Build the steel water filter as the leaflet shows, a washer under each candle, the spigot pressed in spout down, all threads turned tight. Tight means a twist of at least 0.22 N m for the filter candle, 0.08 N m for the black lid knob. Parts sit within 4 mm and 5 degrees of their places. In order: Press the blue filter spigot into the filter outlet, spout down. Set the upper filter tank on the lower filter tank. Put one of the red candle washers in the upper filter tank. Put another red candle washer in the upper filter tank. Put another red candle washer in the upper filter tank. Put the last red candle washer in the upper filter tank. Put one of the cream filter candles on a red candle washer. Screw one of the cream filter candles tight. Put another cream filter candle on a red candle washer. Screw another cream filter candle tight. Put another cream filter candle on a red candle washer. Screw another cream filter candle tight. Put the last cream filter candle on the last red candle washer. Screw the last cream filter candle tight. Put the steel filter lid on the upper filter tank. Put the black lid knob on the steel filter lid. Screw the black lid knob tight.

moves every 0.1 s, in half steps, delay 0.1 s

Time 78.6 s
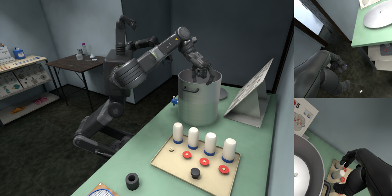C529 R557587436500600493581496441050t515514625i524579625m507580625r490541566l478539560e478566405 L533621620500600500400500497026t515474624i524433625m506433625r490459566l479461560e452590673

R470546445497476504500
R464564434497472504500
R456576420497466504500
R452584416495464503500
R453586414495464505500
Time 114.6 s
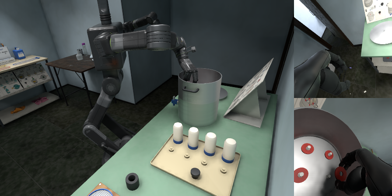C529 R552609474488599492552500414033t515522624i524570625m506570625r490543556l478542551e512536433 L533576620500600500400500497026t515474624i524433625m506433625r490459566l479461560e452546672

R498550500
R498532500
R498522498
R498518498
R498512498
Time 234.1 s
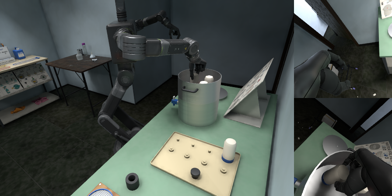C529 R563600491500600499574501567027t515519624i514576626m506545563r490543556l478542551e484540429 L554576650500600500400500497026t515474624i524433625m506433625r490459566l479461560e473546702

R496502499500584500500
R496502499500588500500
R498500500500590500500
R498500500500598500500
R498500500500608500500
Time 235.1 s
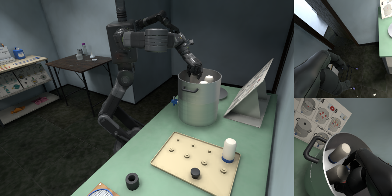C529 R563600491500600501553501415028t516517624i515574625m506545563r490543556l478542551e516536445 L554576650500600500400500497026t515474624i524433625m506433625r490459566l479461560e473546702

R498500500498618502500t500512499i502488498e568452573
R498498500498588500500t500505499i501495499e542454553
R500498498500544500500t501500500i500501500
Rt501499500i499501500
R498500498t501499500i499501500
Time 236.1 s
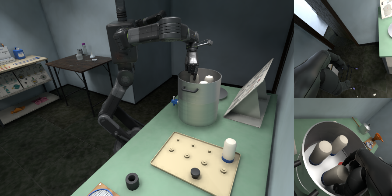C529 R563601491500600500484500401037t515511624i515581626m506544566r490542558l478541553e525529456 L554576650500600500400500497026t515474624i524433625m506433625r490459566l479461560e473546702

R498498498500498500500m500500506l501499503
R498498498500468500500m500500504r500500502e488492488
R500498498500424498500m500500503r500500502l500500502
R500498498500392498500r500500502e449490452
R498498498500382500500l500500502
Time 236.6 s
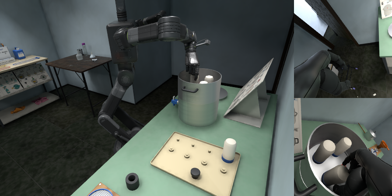C529 R563601491500600500518500402038t515510624i515582626m506543574r490541563l478539557e520528451 L555576650500600500400500497026t515474624i524433625m506433625r490459566l479461560e473546702

R496498497500380500500r500500502e414506430
R498500498502380500500l501500502e396532423
R500498498502382500500
R501498496500384498500r500499501
R500498498501392496500
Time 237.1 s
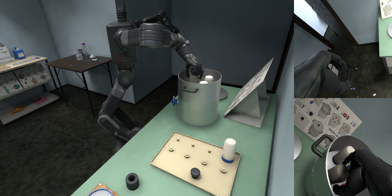C529 R563601491498600500593502464038t515510624i515582626m506543574r490541566l479539560e496534434 L554576650500600500400500497026t515474624i524433625m506433625r490459566l479461560e473546702

R500500498502402498500
R502498500502410500500
R504498501502416500500
R504498499502420498500
R502498498502422498500
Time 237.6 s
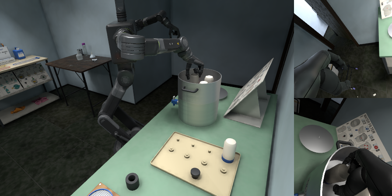C529 R563601491499600499590502543038t515510624i515582626m506543574r490540566l479539560e484539429 L554576650500600500400500497026t515474624i524433625m506433625r490459566l479461560e473546702

R502498498502422500500
R502498500500418500500
R502498500500416500500
R502498502502408500500e559486521
R502498502502398500500
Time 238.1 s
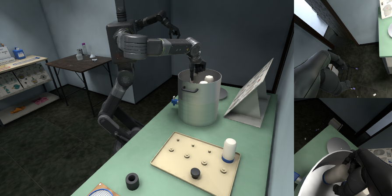C529 R563601491500600499542501591038t515510624i515582626m506543574r490540566l479539560e491538432 L554576650500600500400500497026t515474624i524433625m506433625r490459566l479461560e473546702

R502498502502390500500
R500500502500384500500e590494546
R500500502500380500500
R500498502500380500500e590488562
R498500502500380500500
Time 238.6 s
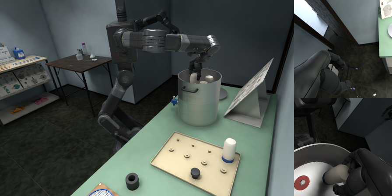C529 R563601491501600500448500586038t515510624i515582626m506543574r490540566l479539560e513536444 L554576650500600500400500497026t515474624i524433625m506433625r490459566l479461560e473546702

R498498502498380500500
R496498499498380500500e562490560
R498498498498382500500t500501500i500499500
R498498498498408500500t500505500i500495500
R498500500498444500500
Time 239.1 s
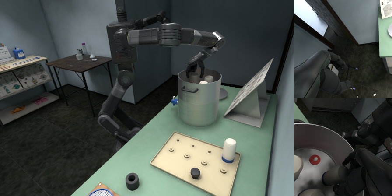C529 R563601492500600501400500502037t515511624i515582626m506543574r490540566l479539560e526534456 L554576650500600500400500497026t515474624i524433625m506433625r490459566l479461560e473547702

R498500498498478500500t500505500i500495500
Rt500504500i500494500
hold
R498498498498500500500t500499500i500498500
Rt501505500i501494499m500500499r500500499l500500499
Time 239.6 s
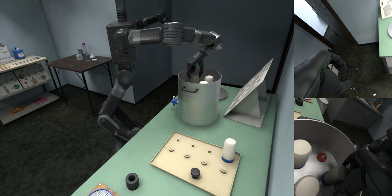C529 R563601492500600501401500486029t515516624i515576626m506543574r490540566l479539560e527534457 L554576650500600500400500497026t515474624i524433625m506433625r490459566l479461560e473547702

R498498498500514500500t501510499i502489498m500500497r500500497l500500497e496492497
R498500498500556498500t501513498i502487497
R500500498500596498500i501488498m500500497r500500497l501500497
R500500498500616500500t502514498i501487498m500500497r500500497e453512450
R498498498502622500500t502513498m500500497r500500497l501501498
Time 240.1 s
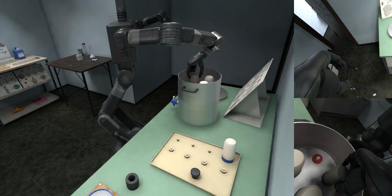C529 R563601492501600500404501528026t514517624i515574625m506543570r490540563l479539556e522535452 L554576650500600500400500497026t515474624i524433625m506433625r490459566l479461560e473546702

R498498498500622500500m500500497r500500497l500500498e427506436
R498498498500622500500m500500497r500500497l500500498
R498498498500622500500e406500437
R498498498502622498500t503513498i501486497m500500497r500501498l500501498
R498500498502620498500
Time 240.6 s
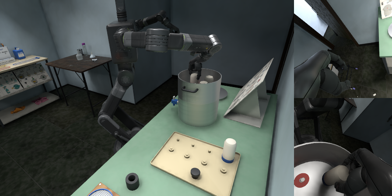C529 R563601492500600499477501597026t514518624i515575626m506543566r490540559l479540553e502536437 L554576650500600500400500497026t515474624i524433625m506433625r490459566l479461560e473546702

R498500498500614498500
R496498497500600498500m500501498r500501499l500501499e425504472
R496498497500590498500
R498500498500584500500
R498500500500580500500t503511499m500501500r499501499
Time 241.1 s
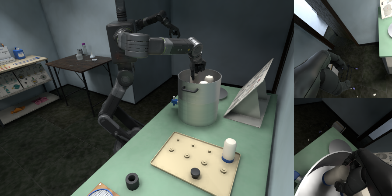C529 R563601491499600499561501579026t515519624i515575625m507544563r490541557l478541552e486538430 L554576650500600500400500497026t515474624i524433625m506433625r490459566l479461560e473546702

R496500499500578500500e483516493
R496500499500578500500
R496500499498582500500e510514502 Le500502498
R498498500498588498500e527514506 Le500500498
R498500500498596498500
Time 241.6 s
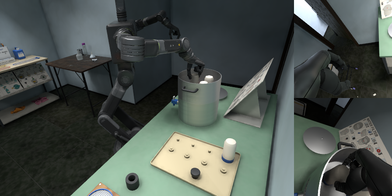C529 R563601491499600500597501523027t515519624i515576625m506545563r490542556l478541551e486541430 L554576650500600500400500497026t515474624i524433625m506433625r490459566l479461560e473546702

R498500500500606500500e579506526
R500498500498602500500
R500498500498576500500
R500498500498546500500
R498498500498522500500
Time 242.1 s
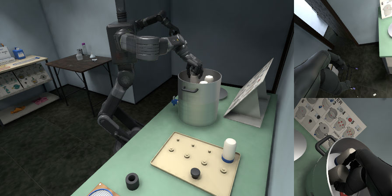C529 R563601491500600501586501449027t516518625i515575625m506545563r490542556l478541551e502542436 L554576650500600500400500497026t515474624i524433625m506433625r490459566l479461560e474547702

hold
hold
Rt501514497i502483497r500501500
R498500500500508500500t501525494i503473493m500500501
R498502500500518500500t503537487i505462486
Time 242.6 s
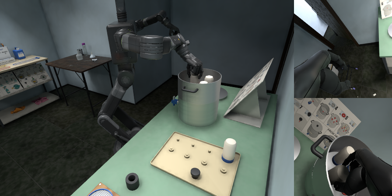C529 R563601491500600500583500444027t516518624i515575625m506545563r490542556l478541551e504542437 L554576650500600500400500497026t515474624i524433625m506433625r490459566l479461560e474547702

R498502500500524500500
R498504500500526500500t504538487i505461485m500500499
R500504500500526500500t505537487
R500504500500526502500
R498504498500526502500
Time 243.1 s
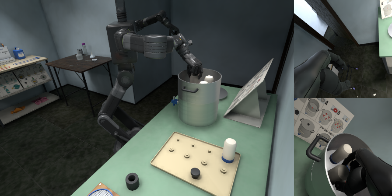C529 R563601491500600500570500428025t514519624i515575625m506545563r490543556l478541551e509542440 L554576650500600500400500497026t515474624i524433625m506433625r490459566l479461560e474547702

R498502498500526500500
R498502498500526500500
R498504498500526500500
R498504498500528502500
R498502498500528502500
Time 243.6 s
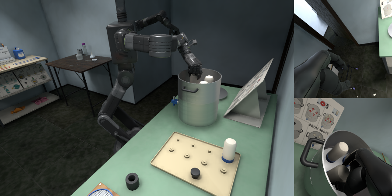C529 R563601491500600500553500415025t513519624i515574625m506545563r490543556l478541551e514543444 L554576650500600500400500497026t515474624i524433625m506433625r490459566l479461560e474547702

R496502497500528500500
R496504497500528500500
R496504497500522502500t509537487r500501499
R496502497500516502500
R494502497500512500500t511537487
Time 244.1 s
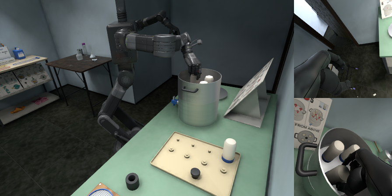C529 R563601492500600500535500406025t511519624i516574625m506545563r490543556l478541551e518544447 L554576650500600500400500497026t515474624i524433625m506433625r490459566l479461560e474547702

R494504497500510500500
R498498498500500500500
Rt513537487
hold
hold
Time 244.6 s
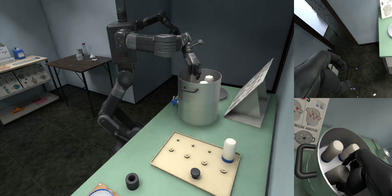C529 R563601491500600500533500406025t512519624i516574625m506545563r490543556l478541551e518544447 L554576650500600500400500497026t515474624i524433625m506433625r490459566l479461560e474547702

hold
Rt510531491i503469490
R498498500500502500500t504512498i501487498
Rt500499500i500501500e502488500
Rt500499500i500501500
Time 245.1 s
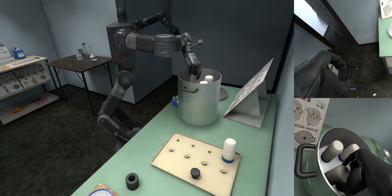C529 R563601491500600500534500406027t512518624i516575626m506545563r490543556l478541551e518543447 L554576650500600500400500497026t515474624i524433625m506433625r490459566l479461560e474547702

Rt501499500i500502500
Rt501499500i500502500
Rt501495500i500504500m500500501r500499501l500500501
R500500498t502492500i499508500m500499505r500498504
Rt502495500i499505500m500498507r500499503l501498505
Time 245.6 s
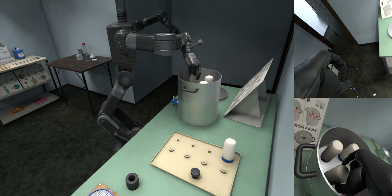C529 R563601491500600500533500406033t512514624i516580626m506545563r490543557l478541552e518542447 L554576650500600500400500497026t515474624i524433625m506433625r490459566l479461560e474548702

Rt502498500i499501500m500498508r500499506l500499503
Rm500500506r500499505l501498504
Rt501501500r500500504l501498503
Rm500501502r500500502l501499503e500488498
Rr500500502
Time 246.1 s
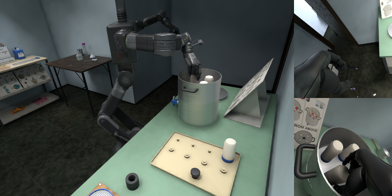C529 R563601491500600500533500405037t515511624i515583626m506544573r490541564l479538558e518542447 L554576650500600500400500497026t515474624i524433625m506433625r490459566l479461560e474547702

R500496500e500484500
R498492500l500500501e500482502 Le498496502
R500480500500498500500r500499501e498478500
R500466500500484500500e486480488
R498452498500464500500e471476479 Le500504500
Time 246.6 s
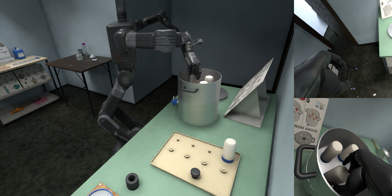C529 R563599492500600500534500406037t515511624i515583626m506544574r490540566l479538559e517537447 L554576650500600500400500497026t515474624i524433625m506433625r490459566l479461560e473546702

R498446498500448500500
R498448498500440500500t500497500i500502500
R499452496500446500500i500503500
R499462492500462500500
R504474472500478500500
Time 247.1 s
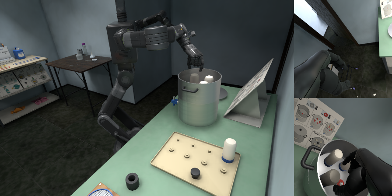C529 R563586491500600500570500429040t515509624i515585626m506544574r490540566l479539559e506534439 L554576650500600500400500497026t515474624i524433625m506433625r490459566l479461560e474547702

R508486445500486500500
R513494413500490500500
R515498389502490500500
R517498377500490500500
R517500373500488498500
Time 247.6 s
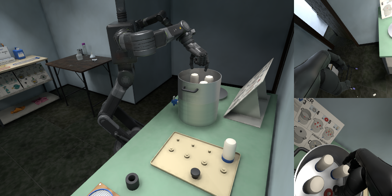C529 R566584473499600501578501438041t515509624i515585626m506544574r490540566l479539559e488539431 L554576650500600500400500497026t515474624i524433625m506433625r490459566l479461560e474547702

R519502375500486498500
R519504373500488500500
R519514377498488500500
R519528379498488500500
R518546385498488498500
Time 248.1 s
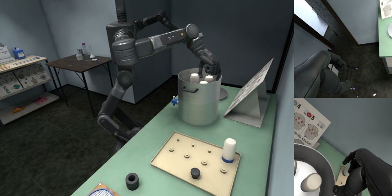C529 R571586441499600500585501447041t515509624i515585626m506544574r490540566l479539559e475543428 L554576650500600500400500497026t515474624i524433625m506433625r490459566l479461560e473547702

R517560391500490498500
R515572399500490500500
R515578403500490500500
R517580405498490500500
R516580407498490500500
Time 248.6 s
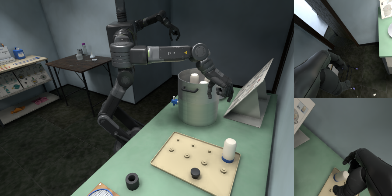C529 R574603414499600501589501455041t515509624i515585626m506544574r490540566l479539559e476545428 L554576650500600500400500497026t515474624i524433625m506433625r490459566l479461560e473547702

R516578407500490498500e551500510 Le500500502
R516576409500490498500
R516562420498492498500
R512554437498494500500
R507532465
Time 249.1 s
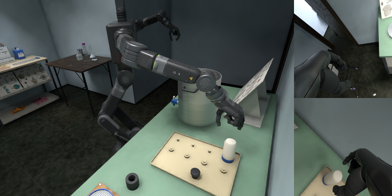C529 R578621392500600501593501462041t515509624i515585626m506544574r490540566l479539559e490548431 L554576649500600500400500497026t515474624i524433625m506433625r490459566l479461560e473547702

R504512488
hold
hold
hold
hold
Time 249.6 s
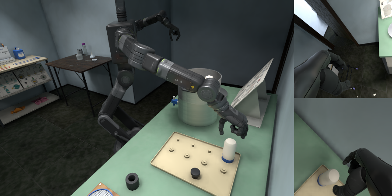C529 R579624389500600500593500463041t515509624i515585626m506544574r490540566l479539559e492549432 L554576650500600500400500497026t515474624i524433625m506433625r490459566l479461560e473547702

hold
R501498504
R501496504
hold
hold
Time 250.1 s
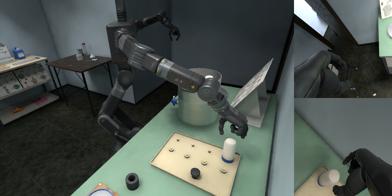C529 R579624389500600500593500463041t515509624i515585626m506544574r490540566l479539559e492549432 L554576649500600500400500497026t515474624i524433625m506433625r490459566l479461560e473547702

hold
R500524502
R500548502500498500500
R500556502
R500544502t500504500i500499500
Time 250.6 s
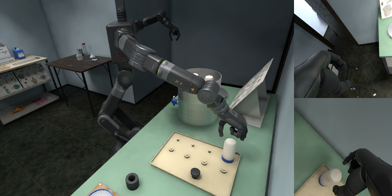C529 R579630389500600500593500464041t515509624i515585626m506544574r490540566l479539559e495553433 L554576650500600500400500497026t515474624i524433625m506433625r490459566l479461560e473547702

R500530502t500506500i500496500
R500520502
R500508500t500504500i500496500
Rt500503500i500496500
Rt500503500i500495500
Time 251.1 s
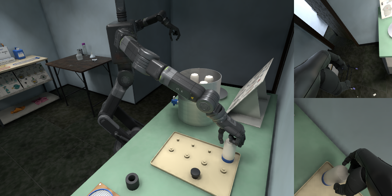C529 R579636389500600500593500464033t515515624i515581626m506544574r490540566l479539559e496556434 L554576649500600500400500497026t515474624i524433625m506433625r490459566l479461560e473547702

Rt500503500i500495500
R500498502t500504500i500494500
Ri500499500
Rt501506500i501492499r500500499l500501500
Rt502513498i502485497m500500497r500500497l501501498
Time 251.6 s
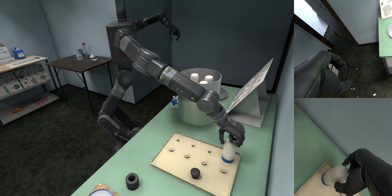C529 R579636389500600500593500464028t515517624i515577626m506544574r490540566l479539559e496556434 L554576650500600500400500497026t515474624i524433625m506433625r490459566l479461560e473547702

Rt502519496i503478495
R500486502t501519496i502480495m500500497r500500497l501500497
R500462502t501521495i502479495m500500497r500500497e489474490
R499448504498498498500m500500497r500500497l500500498e480464487
R497448508498496498500m500500497r500500497l500500498
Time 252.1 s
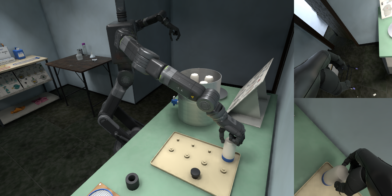C529 R579632389500600500593500464026t515519624i515575625m507544569r490540562l479539556e494552433 L554576649500600500400500497026t515474624i524433625m506433625r490459566l479461560e474548702

R493446521500488500500
R486436538500478502500m500500497r500501497l500501498
R481420556500468500500
R477406569502460500500m500500497l500501498
R476396575502456500500
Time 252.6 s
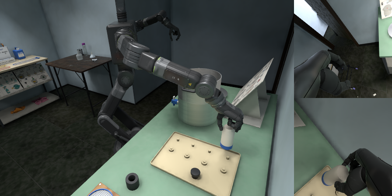C529 R576617397500600499598500480026t515519624i515575625m507544565r490541558l479540553e482546429 L554576649500600500400500497026t515474624i524433625m506433625r490459566l479461560e474548702

R476394577500456500500m500501498r500501499l500501498
R476396577500456500500
R476396577502454500500
R476396577502454500500r499501499
R476396577502454500500
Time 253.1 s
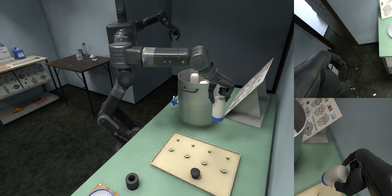C529 R570592416501600499598499518026t515519624i515575625m507545563r490541557l478541551e471545427 L554576649500600500400500497026t515474624i524433625m506433625r490459566l479461560e474548702

R478398580502452502500
R475400583502450502500
R474412593502446500500
R468430604502440500500
R466452614500432502500
